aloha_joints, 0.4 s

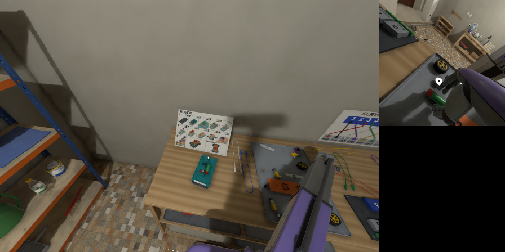R joints 40 78 287 -23 -107 140, 522 -496 832, 0 0 -100, -100 1 0, 32, tips 15 24 121, 24 71 123, 7 71 123, -9 31 78, -18 32 70. Torso joints 691. Base. Camera 46 183 1680, 75 13 -65, 17 -99 0
[0.695, 1.367, 0.287, -0.405, -1.862, 2.439, 0.34, 0.015, 0.024, 0.121, 0.024, 0.071, 0.123, 0.007, 0.071, 0.123, -0.009, 0.031, 0.078, -0.018, 0.032, 0.070, 0.691, 0.000, 0.000, 0.000]

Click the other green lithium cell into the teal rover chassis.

[0.695, 1.351, 0.289, -0.403, -1.846, 2.447, 0.34, 0.015, 0.024, 0.121, 0.024, 0.070, 0.123, 0.007, 0.071, 0.122, -0.008, 0.031, 0.078, -0.018, 0.032, 0.070, 0.691, 0.000, 0.000, 0.000]
